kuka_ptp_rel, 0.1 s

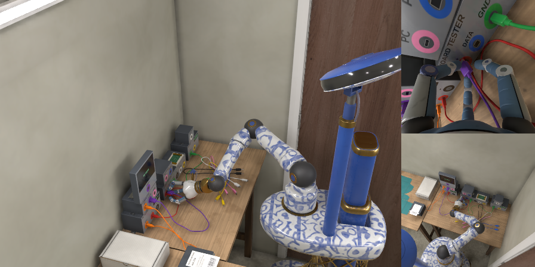R joints 51 77 67 122 18 -67 110, 657 -7 872, 89 -11 -44, -44 6 -90, 31, tips 0 -23 146, 20 11 146, -22 12 146. Torso joints 507. Base. Camera 140 1453 2189, 20 -82 -54, -98 -21 -4

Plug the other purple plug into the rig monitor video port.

GRIP(25.8)
SET_thumb({thumb_x 0.0, thumb_y 2.5, thumb_z 1.0})
SET_index({index_x -1.2, index_y -0.2, index_z -0.5})
SET_middle({middle_x 1.2, middle_y -0.5, middle_z -0.2})
